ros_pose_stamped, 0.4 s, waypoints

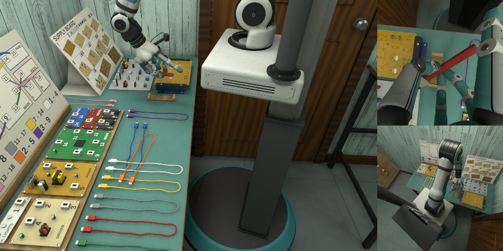R 392 -18 920, -46 -24 -86, 43 78 -45, 9, tips 0 -12 146, 100 -32 140, 7 10 145, -4 11 145, -63 -20 147. Base. Camera -31 914 1461, 24 -74 -62, -95 -32 1
pose: {position: {x: 0.3917, y: -0.0182, z: 0.9195}, orientation: {x: -0.273, y: -0.924, z: 0.187, w: 0.193}}
gripper: {position: 0.0088}
thumb: {thumb_x: 0.0000, thumb_y: -0.0124, thumb_z: 0.1456}
index: {index_x: 0.1001, index_y: -0.0323, index_z: 0.1399}
middle: {middle_x: 0.0072, middle_y: 0.0104, middle_z: 0.1454}
ring: {ring_x: -0.0044, ring_y: 0.0113, ring_z: 0.1453}
little: {little_x: -0.0628, little_y: -0.0203, little_z: 0.1470}
base: {forward: 0.0000, left: 0.0000, turn_left: 0.000}

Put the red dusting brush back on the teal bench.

pose: {position: {x: 0.3913, y: -0.0091, z: 0.9182}, orientation: {x: -0.277, y: -0.924, z: 0.181, w: 0.191}}
gripper: {position: 0.0156}
thumb: {thumb_x: 0.0000, thumb_y: 0.0179, thumb_z: 0.1212}
index: {index_x: 0.0995, index_y: -0.0327, index_z: 0.1396}
middle: {middle_x: -0.0058, middle_y: -0.0127, middle_z: 0.1269}
ring: {ring_x: 0.0082, ring_y: -0.0126, ring_z: 0.1261}
little: {little_x: -0.0625, little_y: -0.0200, little_z: 0.1470}
